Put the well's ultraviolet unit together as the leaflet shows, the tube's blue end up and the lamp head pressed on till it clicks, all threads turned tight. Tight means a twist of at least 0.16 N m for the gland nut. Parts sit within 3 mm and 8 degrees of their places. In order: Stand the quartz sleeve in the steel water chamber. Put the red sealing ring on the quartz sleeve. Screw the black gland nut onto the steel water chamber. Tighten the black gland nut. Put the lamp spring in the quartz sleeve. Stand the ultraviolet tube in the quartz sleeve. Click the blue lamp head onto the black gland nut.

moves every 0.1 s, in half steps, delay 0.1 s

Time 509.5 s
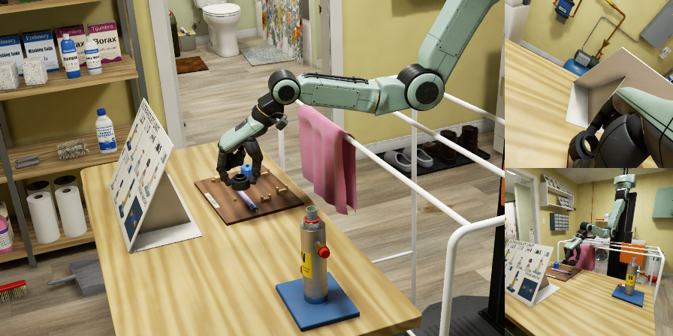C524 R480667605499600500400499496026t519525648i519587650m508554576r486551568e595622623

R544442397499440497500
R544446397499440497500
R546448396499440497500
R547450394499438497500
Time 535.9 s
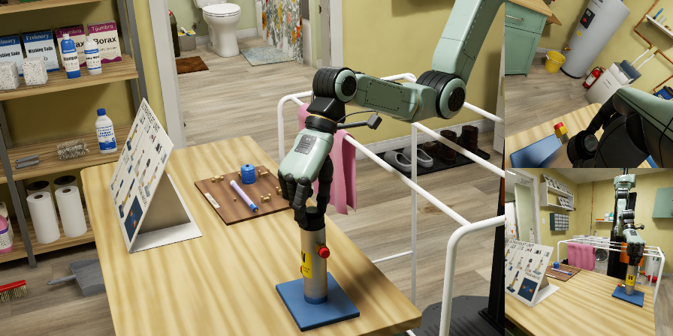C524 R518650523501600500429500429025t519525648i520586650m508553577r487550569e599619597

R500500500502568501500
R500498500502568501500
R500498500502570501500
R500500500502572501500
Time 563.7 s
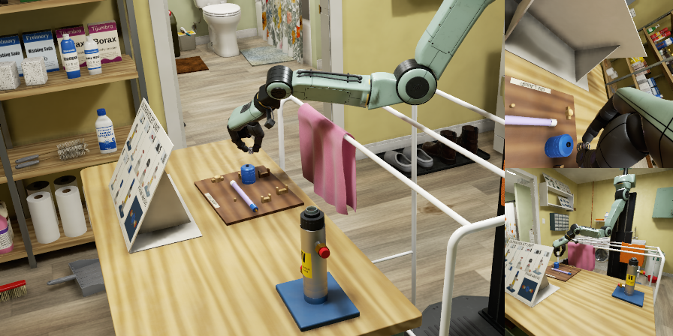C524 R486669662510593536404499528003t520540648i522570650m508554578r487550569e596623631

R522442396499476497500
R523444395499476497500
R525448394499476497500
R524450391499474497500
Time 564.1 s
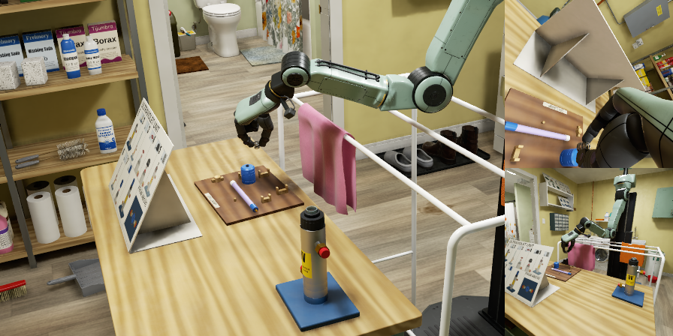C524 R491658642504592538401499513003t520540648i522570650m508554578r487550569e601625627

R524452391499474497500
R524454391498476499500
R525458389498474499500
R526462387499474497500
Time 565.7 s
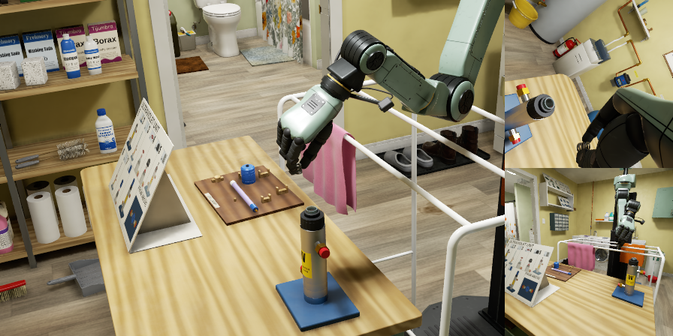C524 R514632541476592530423501436003t520540648i522570650m508554578r487550569e604621597

R521510409497478501500
R515518433497484501500
R508528466498492499500
R502530490498496499500
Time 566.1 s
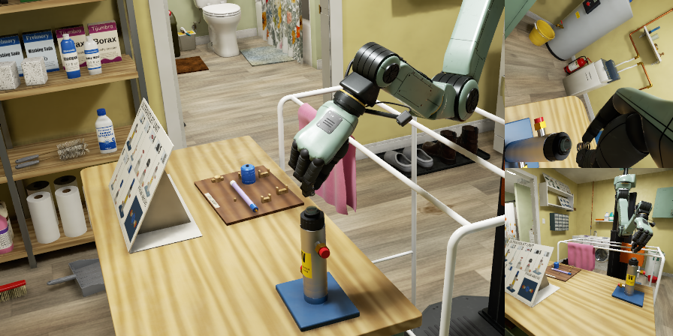C524 R518637522472592526433501425003t520540648i522570650m508554578r487550569e605618589

hold
R499504502
hold
hold
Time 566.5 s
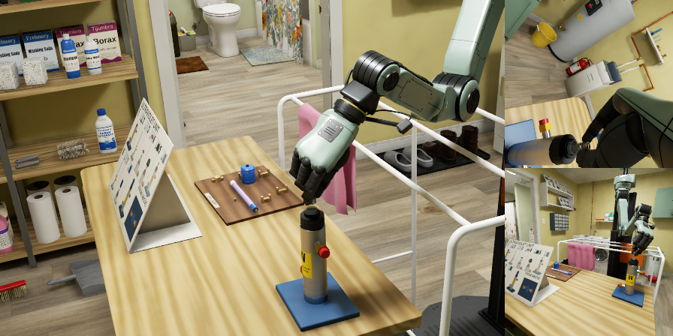C524 R518639522472593525434500425003t520540648i522570650m508554578r487550569e605619590

R500504500
R498508499
R498508499
R498506499
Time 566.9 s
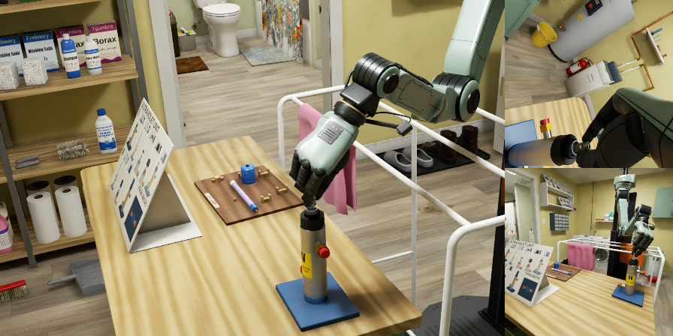C524 R518640522472593525434500425003t520540648i522570650m508554578r487550569e606619590

R501506498
R500506500
R500508500t502506499r500501500
R500508500
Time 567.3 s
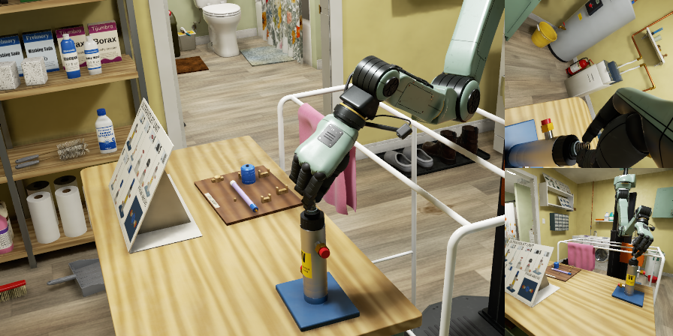C524 R518641522472593525434500425003t520540648i522570650m508554578r487550569e606619591

R502506501
R502506501
R500504500
hold
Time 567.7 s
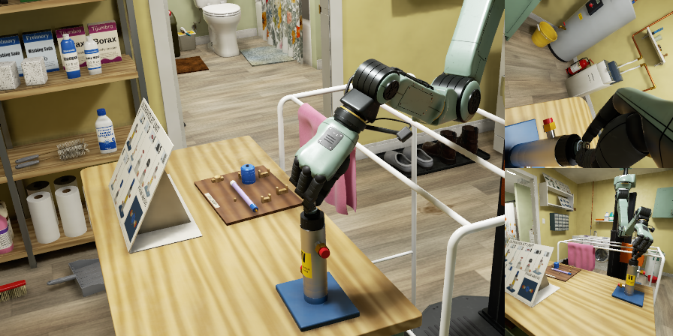C524 R518643522472593525434500425003t521540649i522570650m508554578r487551569e606619591

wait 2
Rt500499500i499504501
Rt500484503i498519503m500500502r500499502
Rt499465503i498542501m500498505r500498505
Rt499456499i498542498m500499509r500498508
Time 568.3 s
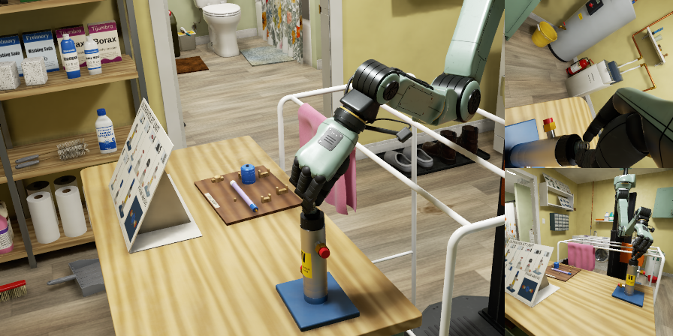C524 R518643522472593525434500425010t520536650i521577652m508554578r487551570e606619591

Rt500468497i500529496m500499509r500498508
Rt500480496i500515496m500501506r500500505
Rr500500502
hold
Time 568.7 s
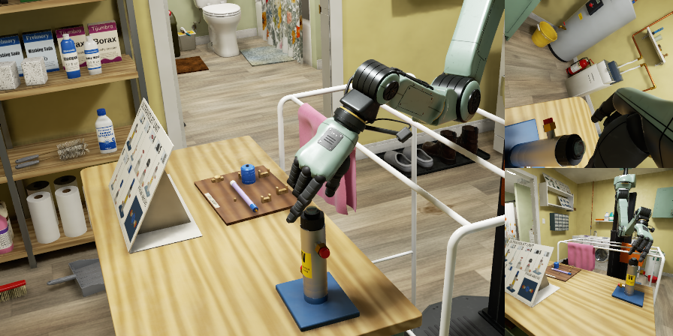C524 R518643522472593525434500425077t520491649i519622649m508552589r487548579e606619591

hold
hold
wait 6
R500492500e500494500
R500478500e500480500
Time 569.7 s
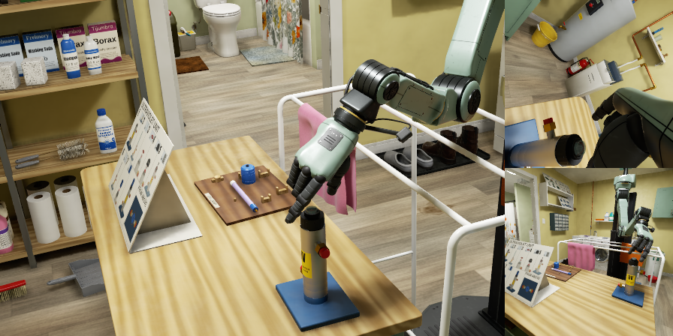C524 R518643522472593525434500425083t520487648i519625648m508553590r487548580e606619591

R500462500e500466500
R500452500e498458499
R500452500e498458499
R500458500e500460500
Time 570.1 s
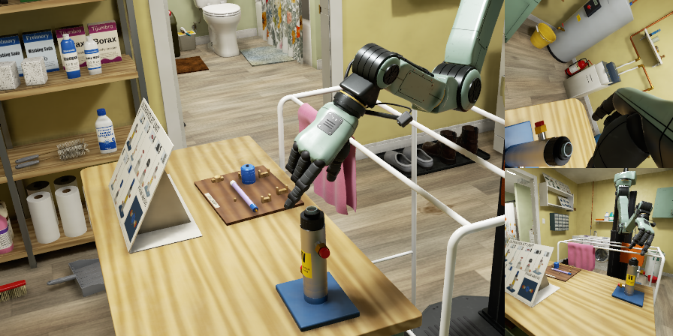C524 R518634522472593525434500425083t519487648i519625648m508553590r487548580e606613591

R500464500e502462501
R500474500e503464503
Re503480503
R500498500
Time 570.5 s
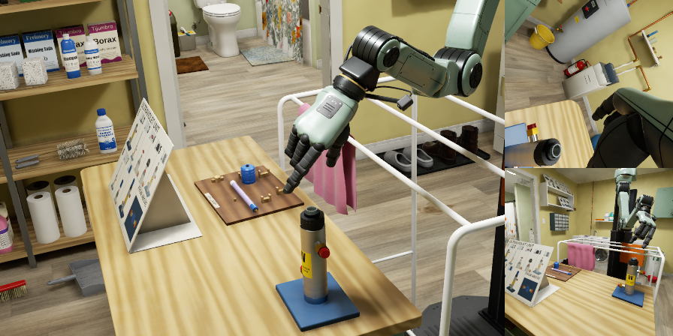C524 R518627522472593525434500425083t519487648i519625648m508553590r487548580e606603591

hold
hold
hold
hold
hold
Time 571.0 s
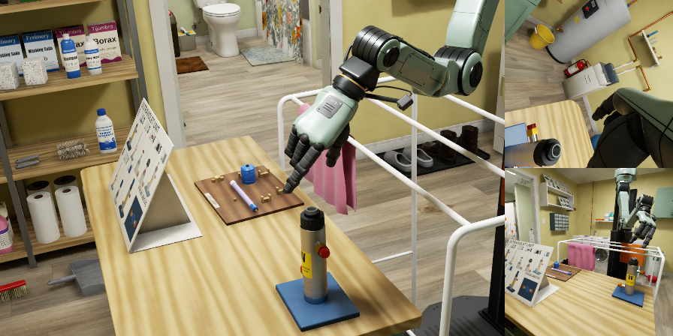C524 R518627522472593525434500425083t519487648i519625648m508553590r487548580e606603591

hold
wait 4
R494514526498504499500t500501500i500492502
R485530550496506498500t500505501i500488502
R478542573496510498500t500508501i500487501
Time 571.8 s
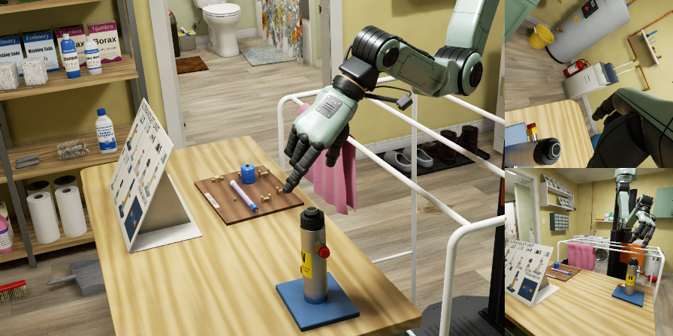C524 R518628524472593525433500426081t520488648i519623649m508553590r487548580e606604592

R472548588496512498500t500509501i500489500
R470554596497512497500t500510500i500490500
R470556596497514497500t500510500i500490496
R470558596496514498500t500510500i501490491
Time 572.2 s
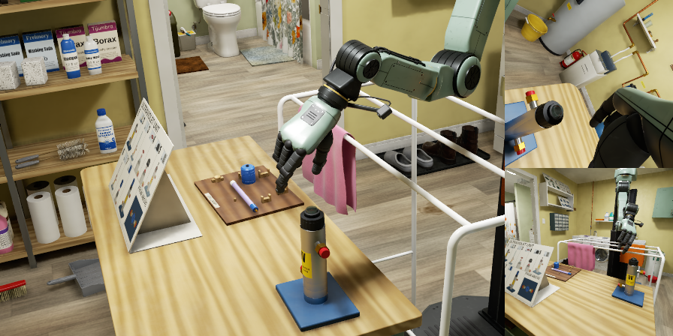C524 R512639542476594524427499431061t520499649i519606650m508553590r487548580e609609603

R470558596496512498500t500509499i502491486
R470556596496512498500t500510493i502492485
R470556596496514498500t501511485i502491490
R470556596497514497500t502510482i501491496
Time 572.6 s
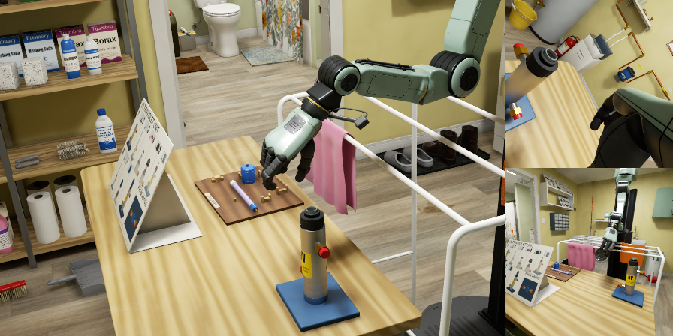C524 R505652564481595523421499439040t520513647i521591634m508553590r487548580e612612612

R470556596496514498500t501509487i500497499
R470556596496514498500t501508494i501496500
R470556596496512498500t500505500i500499500
R469556598498512499500t500501502i501495498m500500499r500500499
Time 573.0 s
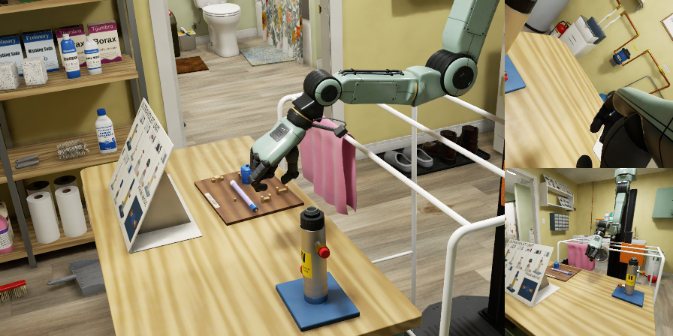C524 R498665585486597522415499448024t522526629i523584630m508553590r487548580e612613619

R469556598498514499500t500496499i500499500m499500500r500500501
R469554593496514498500t500499499
R471552590496512498500t500504499m500500501r500500501
R476546581498510499500
